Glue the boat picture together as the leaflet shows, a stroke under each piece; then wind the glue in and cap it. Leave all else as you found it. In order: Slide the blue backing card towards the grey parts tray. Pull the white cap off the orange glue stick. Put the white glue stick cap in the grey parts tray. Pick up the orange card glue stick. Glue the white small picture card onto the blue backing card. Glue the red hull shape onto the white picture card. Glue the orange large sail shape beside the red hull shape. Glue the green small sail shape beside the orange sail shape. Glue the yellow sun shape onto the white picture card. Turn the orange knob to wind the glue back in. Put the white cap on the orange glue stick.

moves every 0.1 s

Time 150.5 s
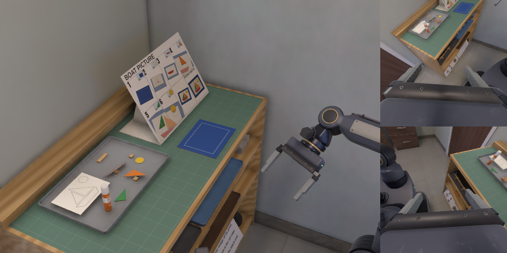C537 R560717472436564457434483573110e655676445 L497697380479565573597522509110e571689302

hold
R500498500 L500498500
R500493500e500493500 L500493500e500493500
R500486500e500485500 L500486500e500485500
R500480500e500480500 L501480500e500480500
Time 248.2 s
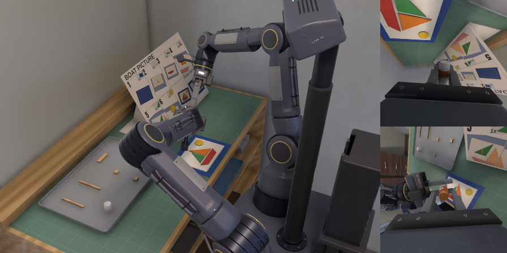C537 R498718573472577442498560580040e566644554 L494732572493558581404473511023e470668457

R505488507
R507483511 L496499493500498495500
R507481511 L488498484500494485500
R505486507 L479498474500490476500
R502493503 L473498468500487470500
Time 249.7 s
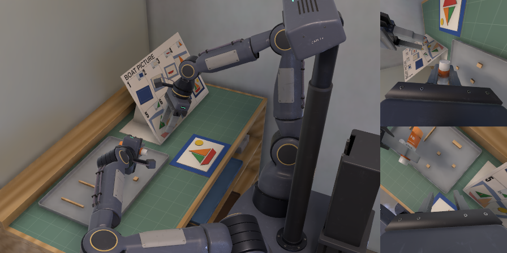C537 R476725552461592489468498595050e568639544 L457730529521548585474587457023e451701399

R466517460511487506500 L470498467494488466500
R466518458507485504500e463506496 L469497466493489465500e505515479
R466518458503485503500e460510499 L470498466492490466500e505511484
R467518457499484501500 L470498466491490466500e505506487
R468517456495483500500 L471497467491490466500e503503492
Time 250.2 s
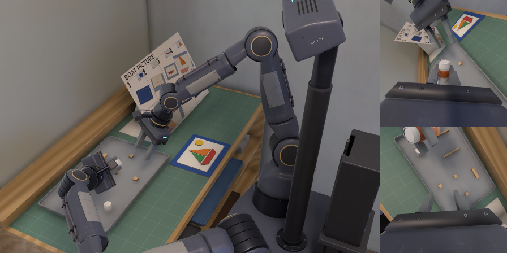C537 R455736526456589490442481579050e548643541 L438729507533541585547571448023e455707388

R468518455491482498500 L470497466491490465500e503502493
R469518456490482497500 L470497467491491465500e500502499
R470518456489481497500 L469497466490491465500e499502501
R474515461490483497500 L473496470491492469500
R480511471492487498500 L478497476493494474500
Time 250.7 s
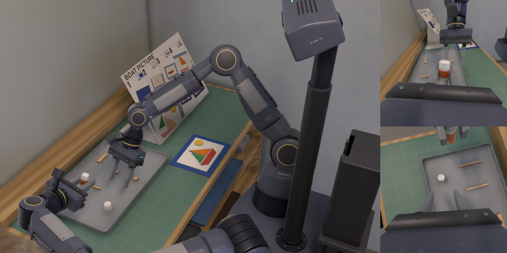C537 R438746501470587462418497557050e523659546 L421727488541529586587516453023e456708386

R488506482495492499500 L486498484495496483500
R495502493497497500500 L494499493498498492500
hold
R502499501
hold
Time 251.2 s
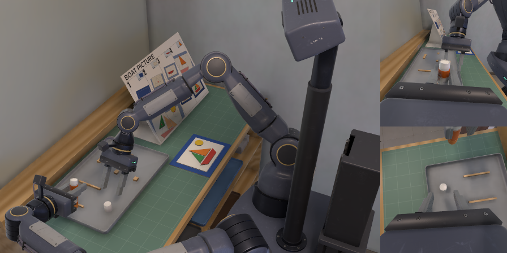C537 R435747497474585455414500551050e518664546 L417727484543526587590500456023e455708386

hold
L502499501
R501499502 L502499502
L502499502
hold
hold
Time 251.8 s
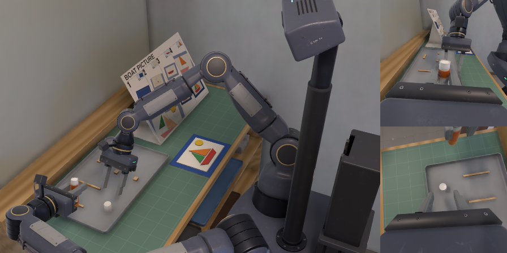C537 R435747497473585455414500551050e518664546 L417727485543526587590500456023e455708387

hold
R499507496
R497515492
R496520489
R495520489
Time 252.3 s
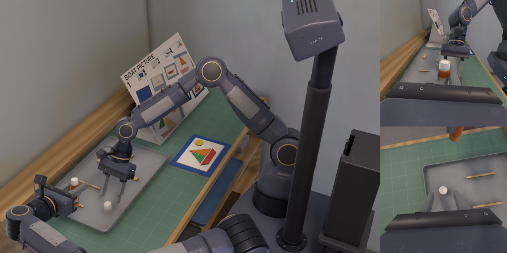C537 R433754493474585455414500551050e515667545 L417727485543526587590500456023e455708387

R495519489
R496517490500500500465
R499509495
hold
R501499501500500501500
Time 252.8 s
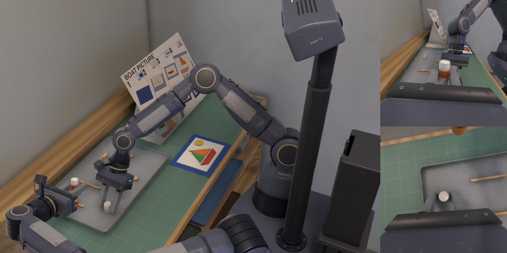C537 R431760490474585455414500551032e510671542 L417727485543526587590500456023e455708387

R501499500
hold
R501496500 L502499501
R501484501 L504499505
R501470503 L506499510
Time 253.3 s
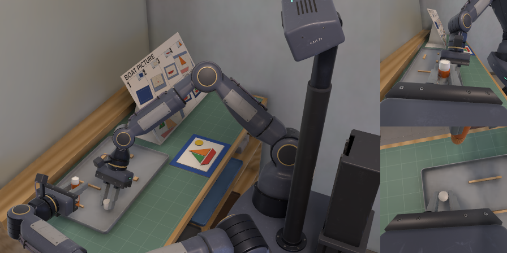C537 R431756490473585455414500551024e511670542 L418727486543526587590500456023e455708387

R502458510497500502500e515488512 L509499515
R501450519493500503500 L511499518
R501446527491500504500 L512499522
R501446528490499505500 L513499523e496500509
R501447528490499506500 L512499521e497503507
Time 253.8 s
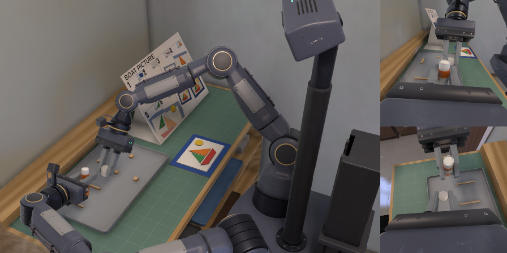C537 R431728502468576444414501551024e523663552 L423727497543526587590500456023e454707390

R500450526491500505500 L511498518
R496461512493500504500 L509498514
R492476497496500502500 L506499510
R494489493 L503500505
R499496497 L502500502
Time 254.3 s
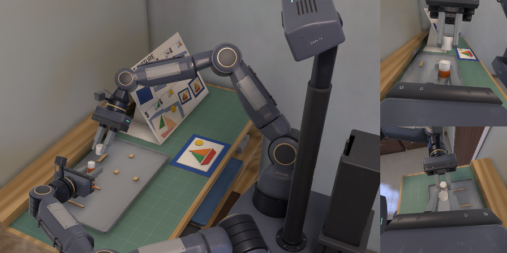C537 R428714505464570438414502551024e526662555 L426727502543526587590500456023e453707392

hold
hold
R498499496493500505500
R495500491485500509500
R494500490482500511500
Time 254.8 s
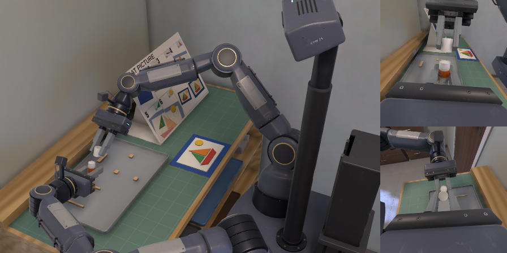C537 R427714503459557429414502551024e527665559 L426727503543526587590500456023e453707392

R495499490483500511500
R496499492487500508500
R498501495492500504500
R499503496497500502500
R499505496499500501500
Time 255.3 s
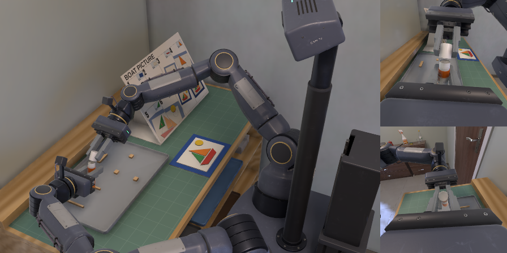C537 R424715499454540421414501551024e525675567 L426727503543526587590500456023e453707392

R499502496
R499500496e496504500
R499499496e496504500
R499499497501500499500
R499500497505500497500
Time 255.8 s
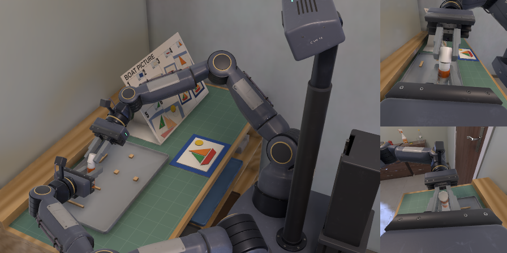C537 R423715497455542421414502551024e524676567 L426727502543526587590500456023e453707392

R500500497510500494500 L503499501499500500500
R500500497513500493500
R500500498513500493500
R500500498513500492500
R500500499512500493500
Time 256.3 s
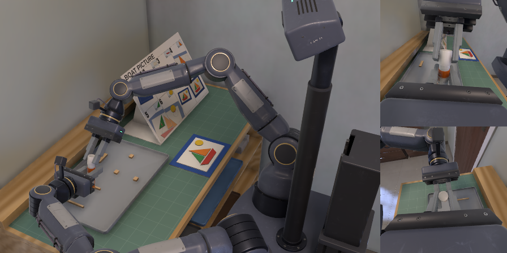C537 R423716496463565434414502550024e521666554 L426727502542526587590500456023e453707392

R501502500507500496500 L502499501
R501505501
R501508500
R501508499
R500508498
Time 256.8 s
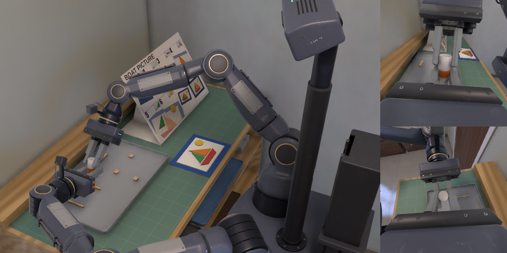C537 R423719496464568436414502551024e520666551 L426727502542527586590500456023e453707392

R500510498
hold
hold
R502502500
R502499501
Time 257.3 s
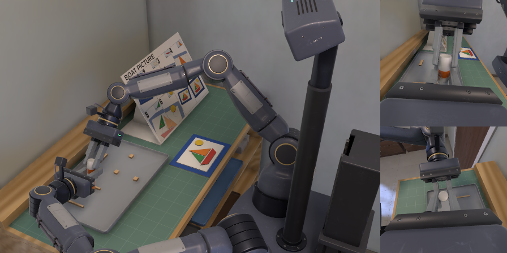C537 R423720496464568436414502551024e519666551 L426728502542527586590500456023e453707392

R502496502
R502495502
R502496501
hold
hold
R501498501 L501501500500500500528
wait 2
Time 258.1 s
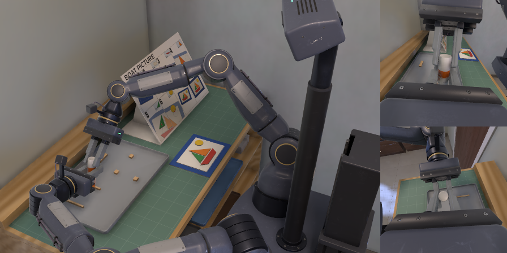C537 R423719496464569437414502551024e520665551 L426726503542527587590500456023e453706393

hold
hold
hold
hold
hold
L500498498
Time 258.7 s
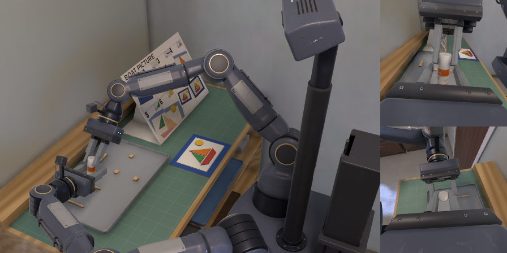C537 R423718496464568436414502551024e520665551 L426727503543526587590500456051e453707393

L496495489
L490491477
L484487467497500502500e505493491
R503501499502500500500 L481484462493500504500
R510510494508500496500 L482480464486500508500
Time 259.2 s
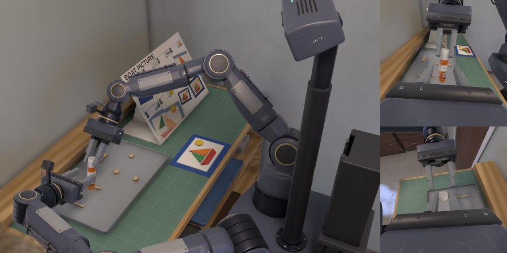C537 R423719496464569437414501551024e520665551 L419722489541532585590500456051e455702388

R518521488514500493500 L486478470480500511500
R520533487516500493500 L490479476478500511500
R518540490514501493500 L491482480481500510500
R510534495508501496500 L495490489489501505500
R504524499e493508501
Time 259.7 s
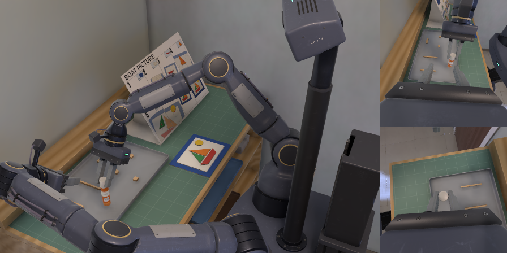C537 R431736491473585456414499551024e518661540 L413712476534563569590500456051e459684394

R502515501e494509505
R501509501e496505503 L502500501500500501500
Re497502500 L502499500
hold
hold
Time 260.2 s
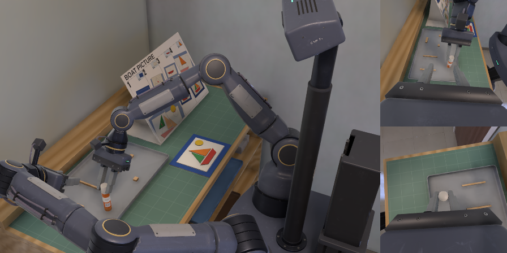C537 R431741491473586456414499551024e517663541 L413713476534564569590501456051e459683394

R502499500
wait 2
R501500501
R501500501500500500531
hold
R501500500
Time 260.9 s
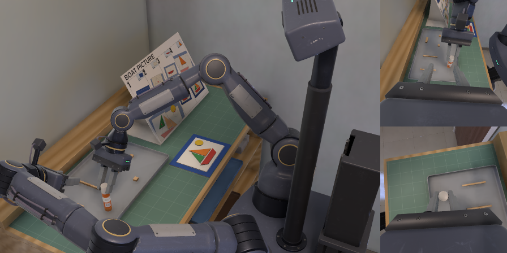C537 R431741491473585456414499551024e517663541 L413713476534564569590501456051e459683394

hold
R501500500
hold
R502498501
R504490505
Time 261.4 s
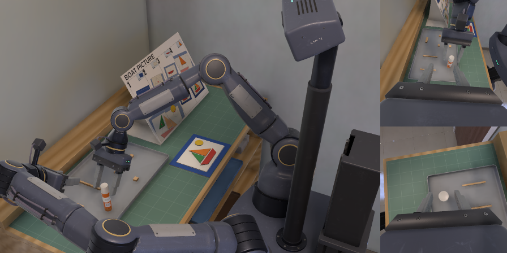C537 R431741491473586456414499551055e517663541 L413713476534564569590501456051e459683394

R507481510
R510471514
R512465516
R511461517
R510462515
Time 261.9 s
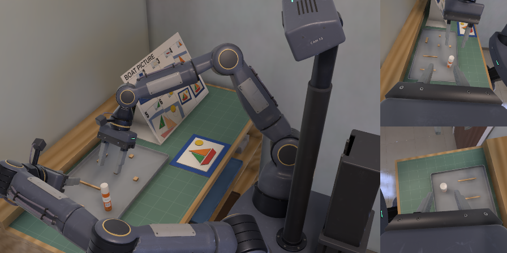C537 R436723499473585456414499551055e526656544 L413713476534564569590501456051e459683394

R508468511
R506477508
R504488504
hold
hold
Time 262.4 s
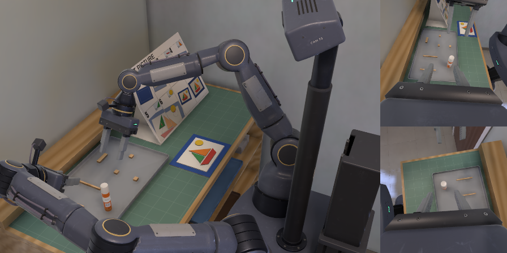C537 R438715502473586456414499551055e530653545 L413713476534564569590501456051e459683394

hold
hold
hold
hold
hold
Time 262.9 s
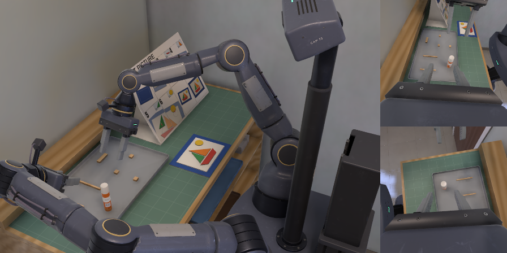C537 R438715502473586456414499551055e530653545 L413713476534564569590501456051e459683394

hold
hold
hold
hold
hold
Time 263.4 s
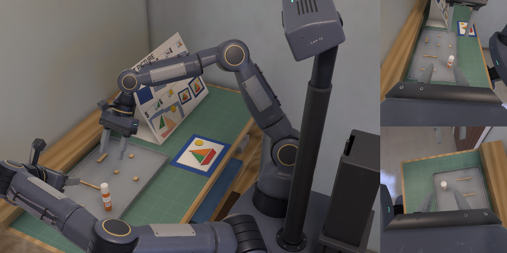C537 R438715502473586456414499551055e530653545 L413713476534564569590501456051e459683394

done
